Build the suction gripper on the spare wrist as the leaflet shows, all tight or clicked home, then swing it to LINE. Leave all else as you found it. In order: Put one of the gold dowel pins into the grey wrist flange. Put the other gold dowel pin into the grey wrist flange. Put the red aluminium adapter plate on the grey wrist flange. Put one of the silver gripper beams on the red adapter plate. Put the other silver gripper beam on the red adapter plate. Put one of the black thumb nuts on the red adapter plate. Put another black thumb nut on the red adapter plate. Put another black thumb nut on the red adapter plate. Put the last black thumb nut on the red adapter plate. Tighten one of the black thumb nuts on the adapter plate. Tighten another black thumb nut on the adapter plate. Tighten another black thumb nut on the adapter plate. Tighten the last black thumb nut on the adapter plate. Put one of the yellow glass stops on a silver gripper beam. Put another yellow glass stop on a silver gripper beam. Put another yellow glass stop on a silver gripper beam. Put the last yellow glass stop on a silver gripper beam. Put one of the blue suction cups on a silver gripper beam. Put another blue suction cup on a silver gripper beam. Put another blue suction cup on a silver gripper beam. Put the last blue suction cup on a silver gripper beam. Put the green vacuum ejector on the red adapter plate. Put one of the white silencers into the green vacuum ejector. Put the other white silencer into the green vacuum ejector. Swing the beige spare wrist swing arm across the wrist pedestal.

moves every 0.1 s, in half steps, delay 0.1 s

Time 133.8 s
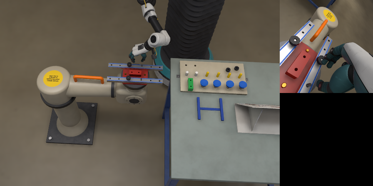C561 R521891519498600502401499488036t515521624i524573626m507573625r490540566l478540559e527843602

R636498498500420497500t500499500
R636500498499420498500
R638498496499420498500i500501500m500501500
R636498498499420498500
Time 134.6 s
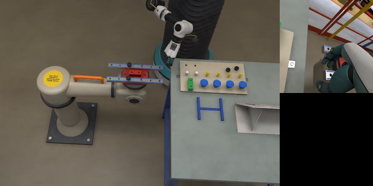C561 R574891519498600500466500406039t515520624i524574626m507574625r490540566l478540559e549867611

R635498499500420497500t500499500
R635498499500420500500
R633498498500420500500m500501500
R633498498502420499500
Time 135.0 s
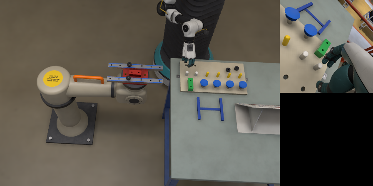C561 R601891518498600500520500402040t515519624i524574626m507575625r490540566l478540559e569874609

R635498499500420497500t500499500i500501500
R633498500500422497500
R632498499502422499500t500499500
R632500499500420500500
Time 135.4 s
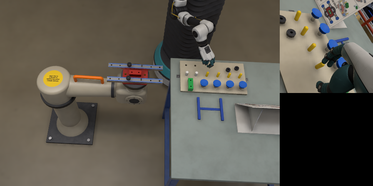C561 R628891518500600499568500427042t515518624i524575626m507575625r490540566l478540559e589873602

R628504500500422500500t500499500i500501500m500501500
R620512501500428500500
R599528501502440499500
R578546501500454497500
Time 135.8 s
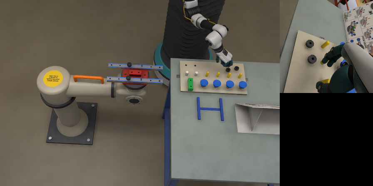C561 R652893517499600500595501470043t515518624i524576626m507576625r490540566l478540559e607865593

R548548503499470498500
R524534503
R505516503
R500506503500500500500
